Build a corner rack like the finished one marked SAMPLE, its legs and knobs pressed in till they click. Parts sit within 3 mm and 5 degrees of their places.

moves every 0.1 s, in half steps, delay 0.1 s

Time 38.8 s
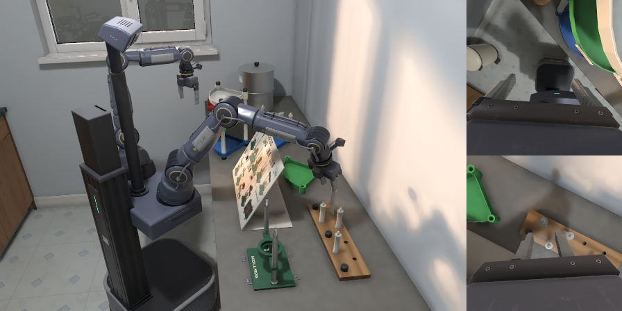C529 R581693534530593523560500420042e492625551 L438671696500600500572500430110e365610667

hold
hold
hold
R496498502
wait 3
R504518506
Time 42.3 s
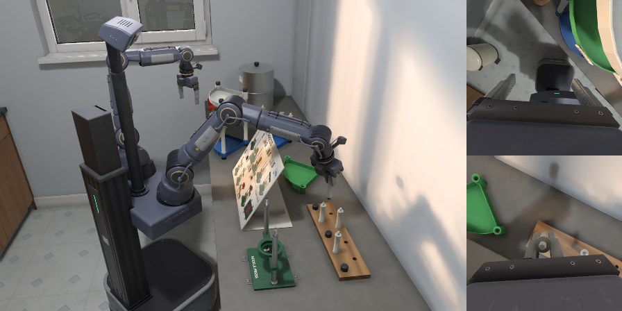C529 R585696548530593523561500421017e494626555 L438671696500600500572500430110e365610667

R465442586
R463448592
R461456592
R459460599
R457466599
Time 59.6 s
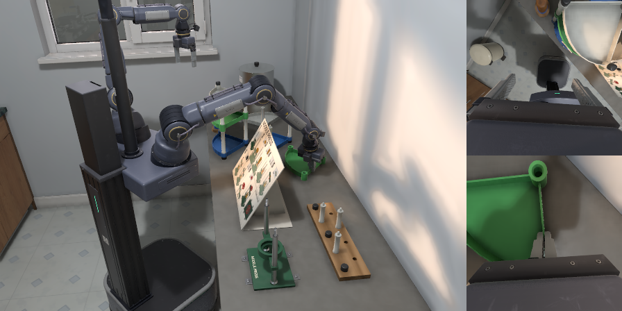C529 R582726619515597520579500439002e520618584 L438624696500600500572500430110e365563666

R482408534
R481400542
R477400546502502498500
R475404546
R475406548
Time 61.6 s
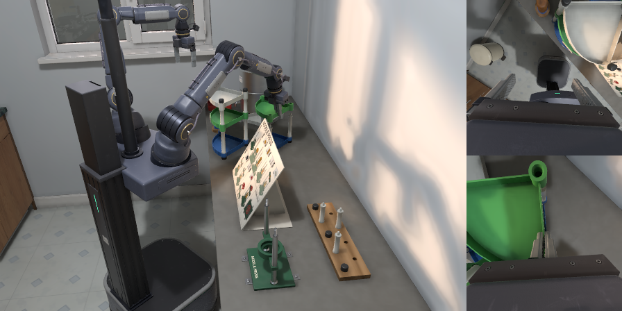C529 R549684678517597520576500435002e492592612 L438624696500600500572500430110e365563666

hold
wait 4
R500510496
R500522496500500502500
R500526496e504516512
R500518498
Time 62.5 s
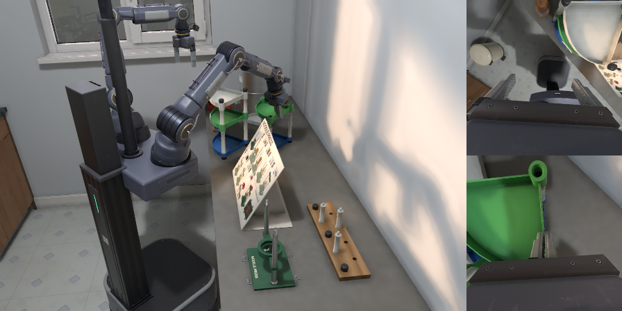C529 R549686677516597519576500435002e493594613 L437624696500600500572500430110e365563666

R498516498
R498514498
R498510498
hold
hold
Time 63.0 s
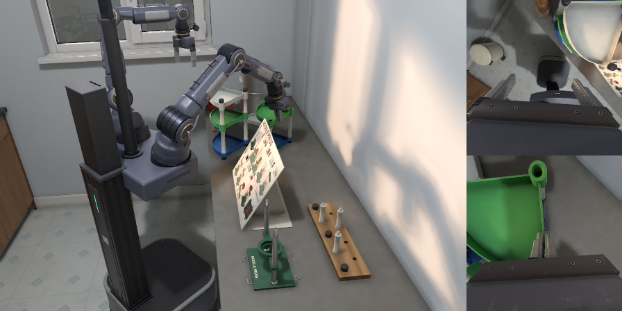C529 R549691677516597520576501435002e494596614 L438624696500600500572500430110e365563666

hold
R498498500500500500532
hold
hold
R498498498
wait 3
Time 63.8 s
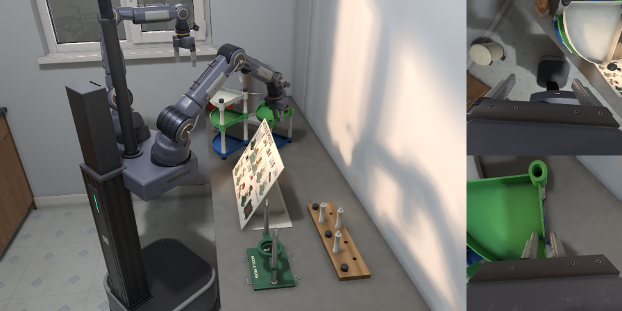C529 R549691677516597520576500435031e494596614 L438624696500600500572500430110e365563666

hold
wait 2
R496470496
R494440490
R494426478
R498434462502500498508
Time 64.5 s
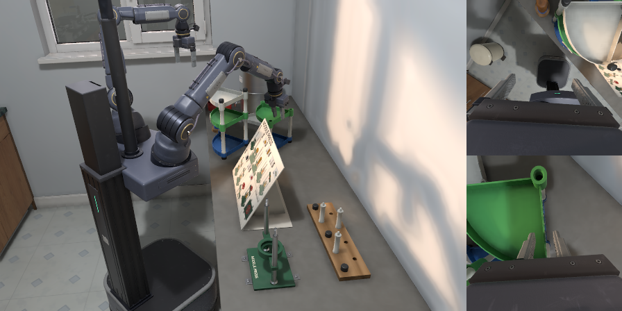C529 R548685676516597520576501435034e492592612 L438624696500600500572500430110e365563666

R505448440
R509464420504502498500
R517472402504502496500
R519474394504502496500
R523476396506500496500
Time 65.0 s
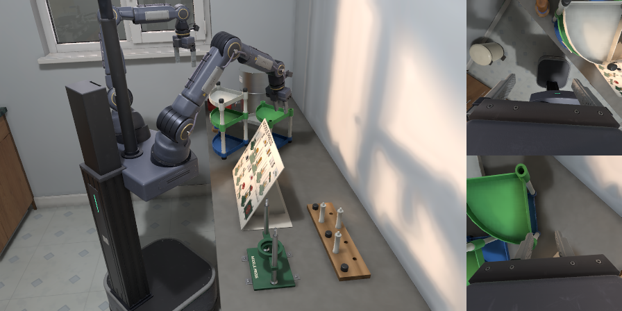C529 R550673659519596522576500435042e489580597 L438624696500600500572500430110e365563666

R525478394506498496500
R527482396504498494500
R529484394504498494500
R529488394506498496500
R529494396506496496500
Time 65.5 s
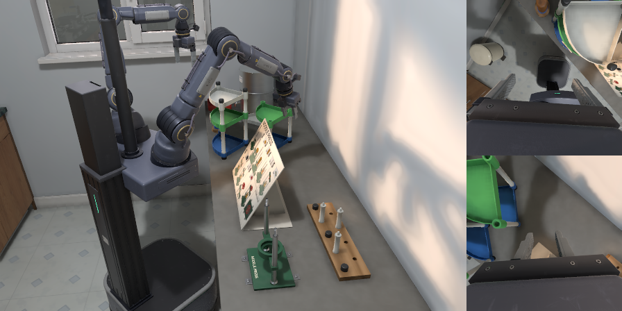C529 R557668631523594527577500436042e488574577 L438624696500600500572500430110e365563666

R529498394506496496500
R527502394506496496500
R525506396506496496500
R525510394506496494500
R523516398506494494500
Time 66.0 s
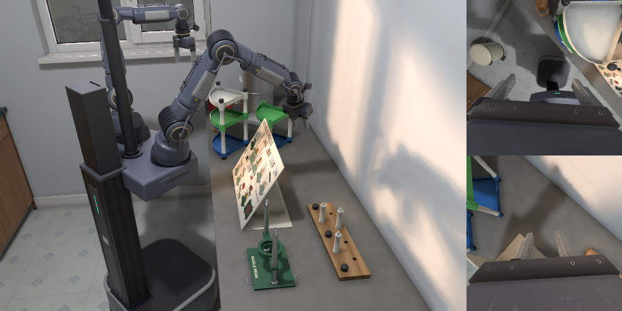C529 R565668603525591533579501438042e487573562 L438624696500600500572500430110e365563666

R521520396504494496500
R519526394504496496500
R515530398506496496500
R513534396506496494500
R509536398506496494500
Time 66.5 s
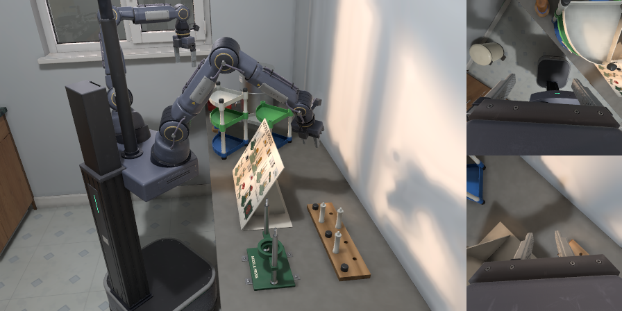C529 R571674576527588539581501442042e491578551 L438624696500600500572500430110e365563667

R505540400504496496500
R503544402504496496500
R499546404506496496500
R495548404506498496500
R493552406504498496500
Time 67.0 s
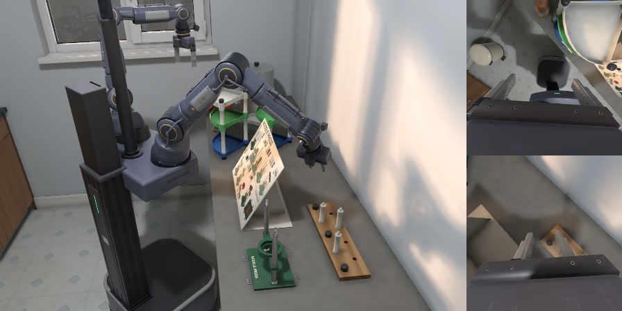C529 R573686550529585545583501445042e496587539 L438624696500600500572500430110e365564667

R489554408504498496500
R487554410504500496500
R485552416504500496500
R487542434504500498500
R489532450
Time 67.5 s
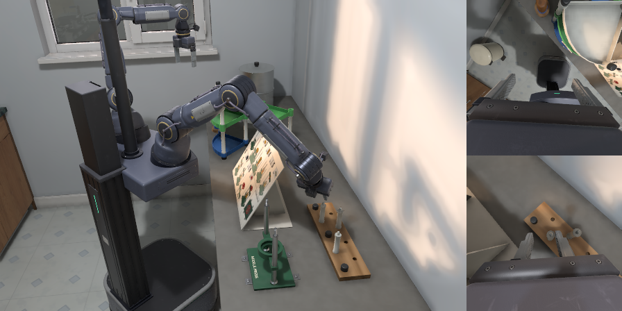C529 R571700526531582548584500446042e500601526 L438624696500600500572500430110e365564667

R494514474
R496502492500500498500
R498498500
hold
hold
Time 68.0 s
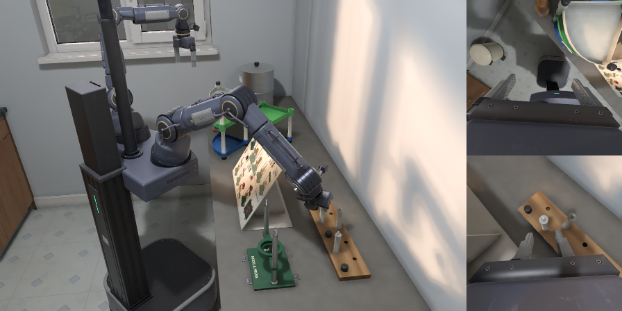C529 R570705519532581550584500446042e500606522 L438624696500600500572500430110e365564667

hold
R496498502
hold
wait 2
R504514512
R512532522
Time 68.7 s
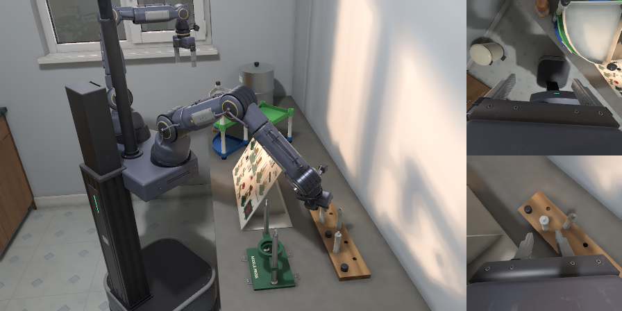C529 R570705519532581549584500446042e500606522 L438624696500600500572500430110e365564667

R516546530 L498500500
R518548532
R516544530
R512538524
R510530520
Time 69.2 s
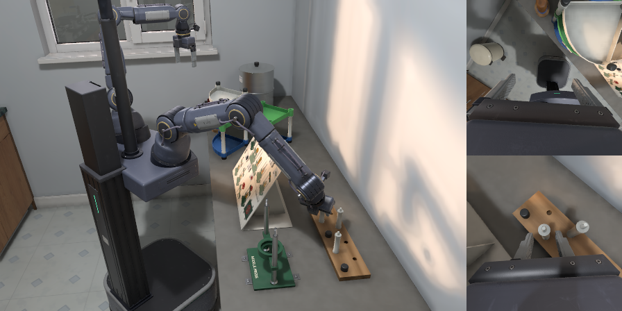C529 R574716526531581550584500446042e505614523 L438624696500600500572500430110e365564667

R508522516
R504512510
hold
hold
R496498500500500500460
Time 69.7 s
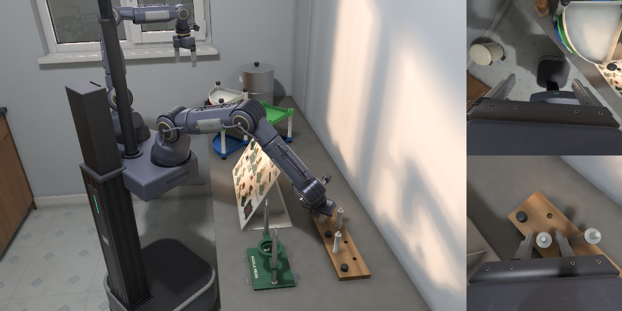C529 R576722530532581549584500446042e507618523 L438624696500600500572500430110e365564667

R496498500500500500460
R496498500500500500460
R498498498500500500468
hold
hold
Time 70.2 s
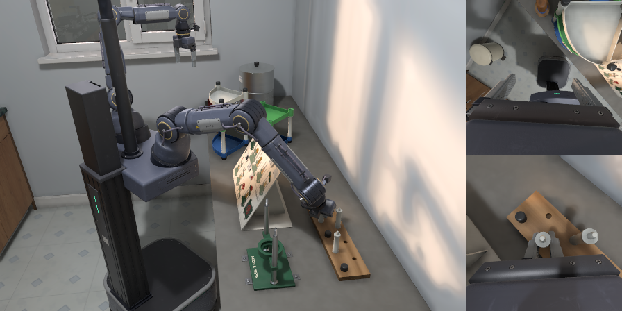C529 R576722530531581549584500446017e507618523 L438624696500600500572500430110e365564667

hold
hold
hold
hold
hold
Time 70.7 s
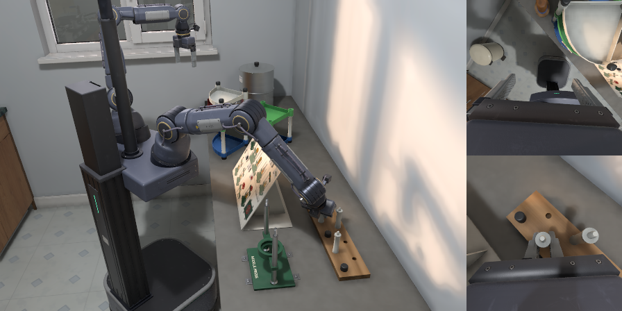C529 R576722530531581549584500446017e507618523 L438624696500600500572500430110e365564667

hold
hold
R496472502e500480510
R496448506
R496438520
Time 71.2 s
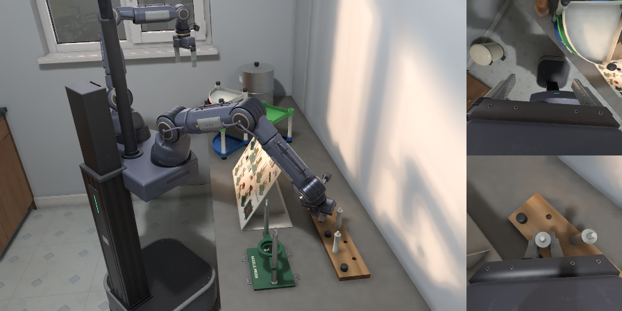C529 R576718530531581549584500446017e507617524 L438624696500600500572500430110e365563667

R496442538500502500500
R495442564
R493444582500502500500
R493450584500504500500
R493458576
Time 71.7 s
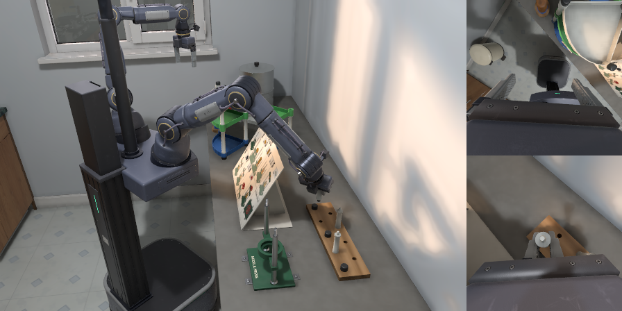C529 R575704544532581548583500444017e504602531 L438624696500600500572500430110e365563667

R495468560
R497478542
R497480542
R495476550500502500500
R493478548
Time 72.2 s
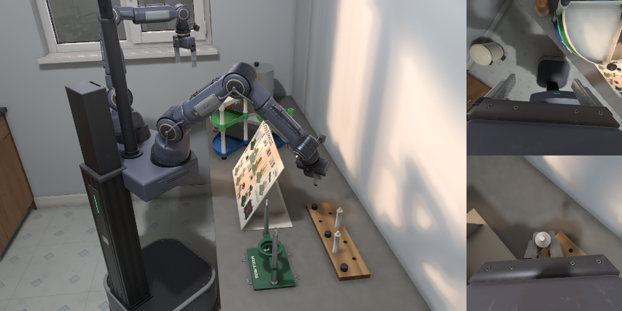C529 R575697559533581548582500443017e501593538 L438624696500600500572500430110e365563667

R495482542
R497482546502502500500
R495476560
R493470574500502500500
R491468580
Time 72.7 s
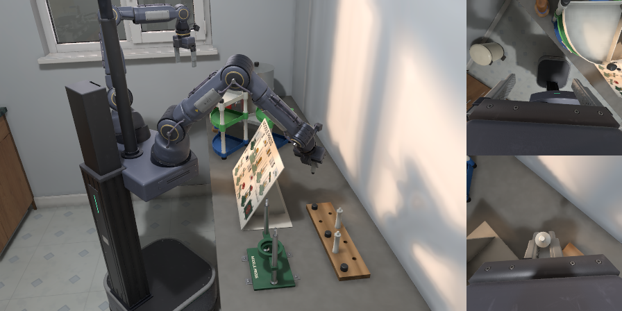C529 R574692573534581548581501442017e500588543 L438624696500600500572500430110e365563667

R493474566500502498500
R495480550
R495484546
R497480554500502500500
R495476574
